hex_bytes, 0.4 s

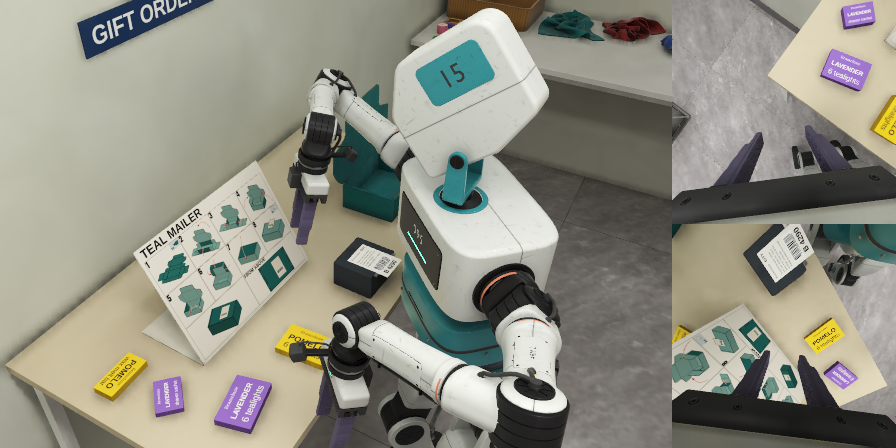R -80 902 1130, -20 98 -5, 26 0 -97, 51. L -8 989 676, -16 99 -4, -25 0 97, 76. Base. Camera 1135, 0 62 79, 100 0 0

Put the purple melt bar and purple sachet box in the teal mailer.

7F78078068008008009977FC7F78028008008006708E97F6685
